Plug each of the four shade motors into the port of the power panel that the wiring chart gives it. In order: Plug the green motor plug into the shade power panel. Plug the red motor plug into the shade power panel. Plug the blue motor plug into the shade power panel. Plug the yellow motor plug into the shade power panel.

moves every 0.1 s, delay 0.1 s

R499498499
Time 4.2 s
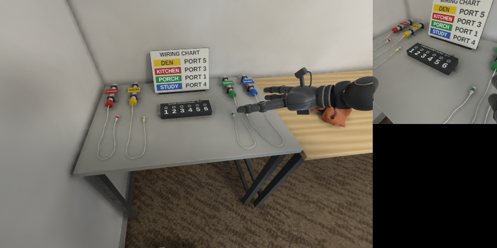C547 R565591368438553557573515566152t500408677i515590678m485590678e699561248

B500500506
B500500519
R498499500 B500500531
B500500532
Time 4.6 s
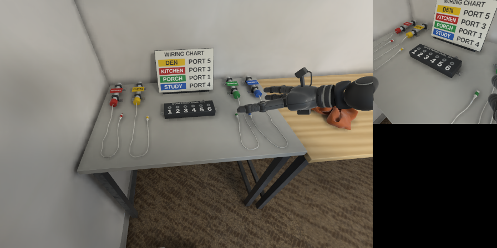C547 R565591368438553557573515566152t500408677i515590678m485590678e698562249

B500500520
R499498498
hold
hold
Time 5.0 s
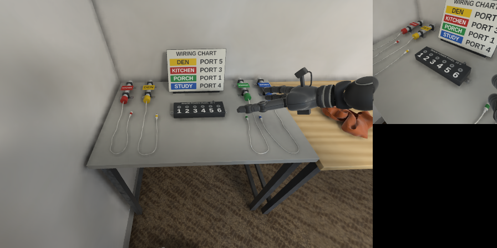C547 R565591368438553557574515566152t500408677i515590678m485590678e699561248

hold
hold
hold
hold
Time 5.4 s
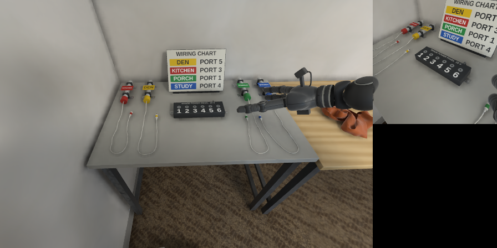C547 R565591368438553557573515566152t500408677i515590678m485590678e699561248

hold
hold
hold
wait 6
R499501502499502501500t500501500i500499500m500499500
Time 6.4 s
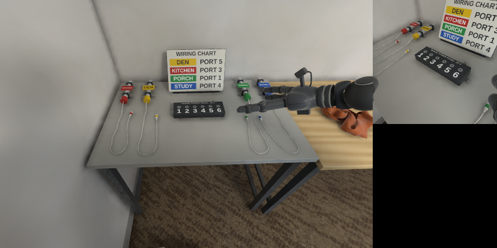C547 R565591368438553557573515566152t500408677i515590678m485590678e699561248

R499504505497505504500t500510500i500490500m500490500
R500509509493510507500t500512500i500488500m500488500
R501513512490515510500t500510499i500489499m500489499
R502516516489519513500t500508499i500490499m500490499
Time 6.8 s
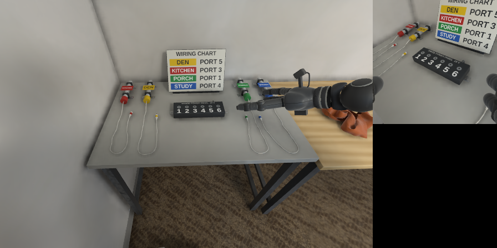C547 R565594371440553560579525556138t500419677i515579679m485579679e698565251

R503518517488521514500t500507500i500489500m500489500
R504519517487522514500t500506500i500488500m500488500
R503519516487522515500t500506500i500488500m500488500
R504518516487522515500t500507500i500488500m500488500
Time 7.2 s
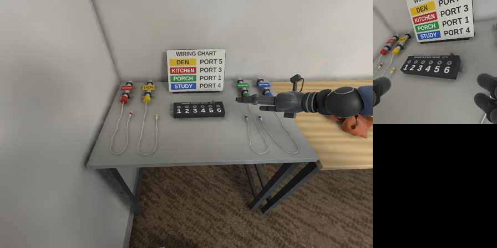C547 R567603379448553567583551524115t500428677i515565678m485565678e696572256

R504517515487522514500t500508500i500488500m500488500
R505516514487522513500t500509500i500488500m500488500
R504515513487523513500t500509500i500488496m500488496
R504513512487524513500t500509500i500488490m500488490
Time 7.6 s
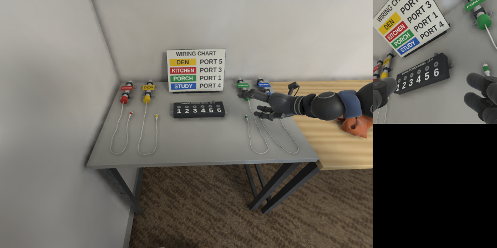C547 R570611386459557571571569486090t500438677i515550678m485550678e693580264

R504512511487524513500t500510500i500487483m500487483
R504511510487524512500t500509500i500488487m500488487
R503510509487524512500t500511494i500489493m500489493
R502509509487524512500t500512488i500490498m500490498
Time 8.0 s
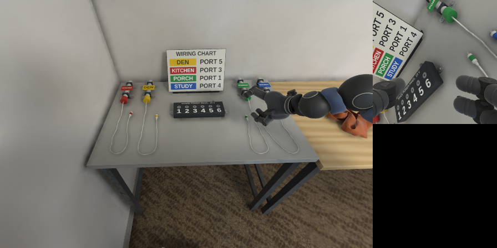C547 R572617391471564571546574451061t500450676i515533661m485533661e688585278

R502509508487525511500t500512484i500488499m500488499e484503540
R502507508488525511500t500512488i500494500m500494500e482500540
R502506508488525511500t500509494i500495500m500495500e483498538
R501505506490522509500t500507498e485495533
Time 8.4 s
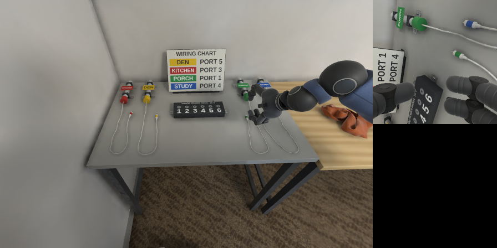C547 R574622394483573566510568428033t500466660i515522660m485522660e681586294

R501503504491518507500t500505500e491483526
R500503503492517507500t500505500e496470521
R500503503492517507500t500503499i500499499m500499499e498464519
R500503504492517507500t500507497i500495498m500495498e497464518
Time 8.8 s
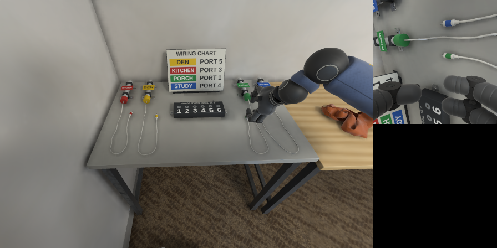C547 R575625397491579560481558421024t500473659i515520660m485520660e677576304

R501503504492517507500t500502500i500499500m500499500e496466516
R501504504491519507500t500505499i500497499m500497499e495466517
R501504504490521508500t500502502i500502501m500502501e494466517
R501505504490523509500t500501501e491467517
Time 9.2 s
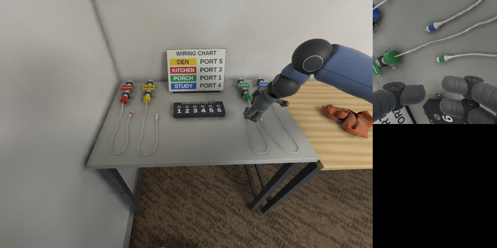C547 R576627398498586551454545423017t500478657i515517659m485517659e675561312

R501506504489525509500t500500501e491467517
R502506505488525509500e488465517
R502507505487526509500i500501500m500501500
R503508504487526508500
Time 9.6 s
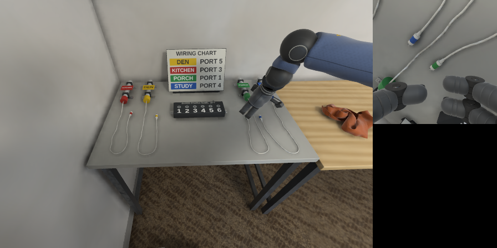C547 R577630401502593536424525440018t500479659i515519660m485519660e669547320

R503509504487526507500e484452515
R503509504487526506500e481437515
R505509503485528506500e479442515
R506509503485527505500e480461514
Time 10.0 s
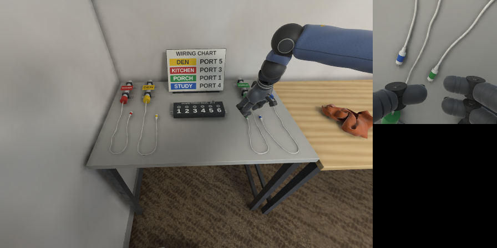C547 R578636402502598518405508469019t500479659i515520660m485520660e662529326

R504507503488520504500e483477512
R503505501492513502500e488488509
R502502500495508501500e493492505
R500501499497505501500
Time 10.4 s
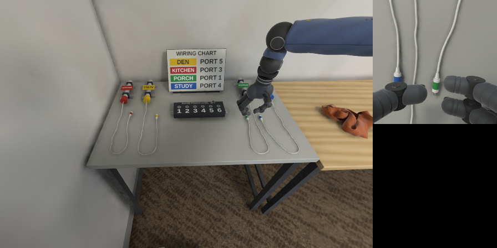C547 R581639402500600501400500496019t500479659i515520660m485520660e656521330

hold
hold
hold
hold
hold
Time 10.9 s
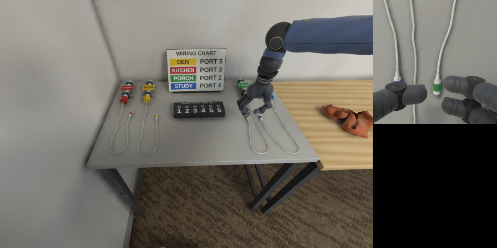C547 R581639403499600499400499499019t500479659i515520660m485520660e656521330

R498497498
hold
hold
R499498499
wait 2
R498504499t500498500i500502500m500502500
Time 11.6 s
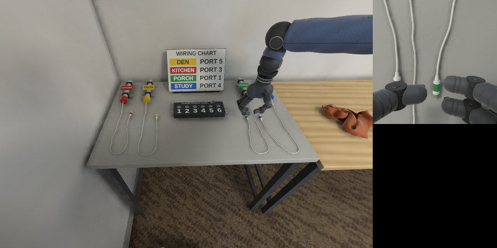C547 R581639402499600499400499499019t500479659i515520660m485520660e656521330

R497510498
R497518498501500499500e497508505
R497522499
R498521499
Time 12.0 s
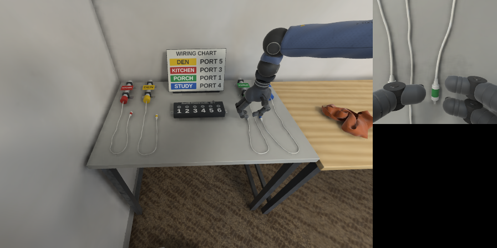C547 R580646402500600500400500499022t500477659i515522660m485522660e655524332

R498517499
R499511499
R499507498
hold
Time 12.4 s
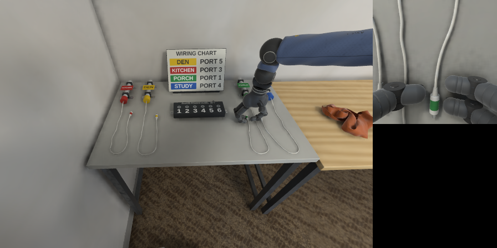C547 R580652402500600500400500499022t500477659i515521660m485521660e655527333

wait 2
R499500499
R499501499t500505500i500496500m500496500
Rt500506500
Ri500496500m500495500
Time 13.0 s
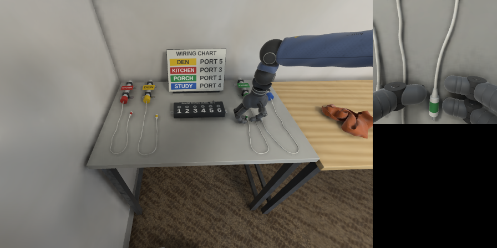C547 R580653402500600500400500499018t500479658i515520659m485520660e655528333

Rt500503501i500496501m500496501
Rt500502501i500496501m500496501
Rt500503501i500496501m500496501
Rt500503500i500495500m500495500
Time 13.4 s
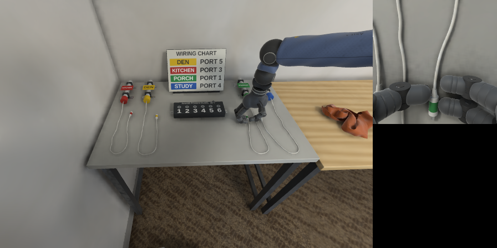C547 R580652402500600500400500499008t500484659i515515660m485514660e655528333

Rt500504500i500495500m500495500
Rt500498500i500495500m500501500
Ri500495500m500501500
Ri500495500
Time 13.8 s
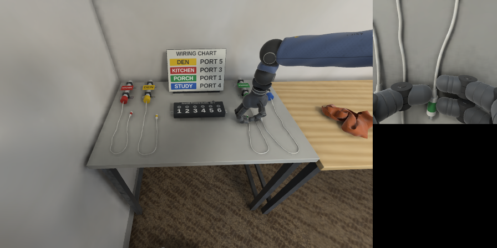C547 R580652402500600500400500499005t500484658i515509660m485513660e655528333

Ri500495500
R500501499i500496500
Rt500501500i500499500
Rt500503499m500498499
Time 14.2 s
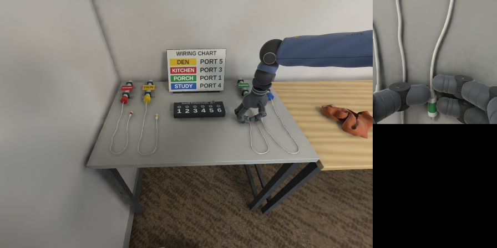C547 R580652402500600500400500499004t500483658i515506660m485513660e655528333

Rt500505498i500498499m500496499
Rt500506497i500496498m500495498
R500497499
R500493499t500505498
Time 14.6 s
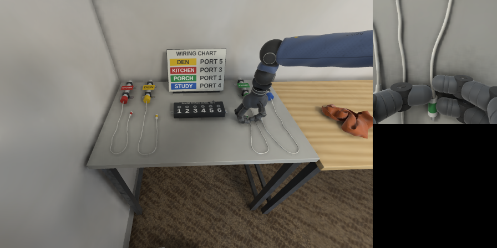C547 R580652402500600500400500499001t500485657i515505659m485513659e655528333

R499488499i500497499
R498483499t500503499i500498499m500497499
R498483499t500502500i500499500
R499486499m500497499
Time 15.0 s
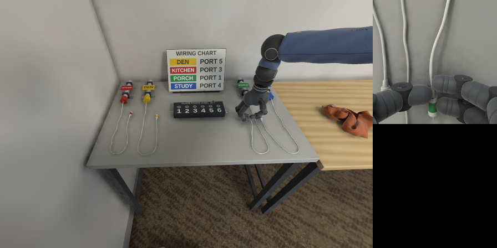C547 R580647402500600500400500499002t500485658i515506660m485513660e656525332

R500491499i500498499
Re498497501
hold
hold
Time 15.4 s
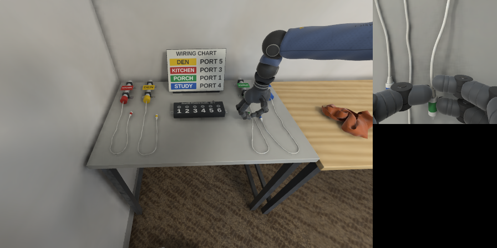C547 R580645402500600500400500499002t500485659i515506660m485513660e655523331

R498495499499502502500
R497489499497504504500
R494481500495509508500
R488475500493513512500
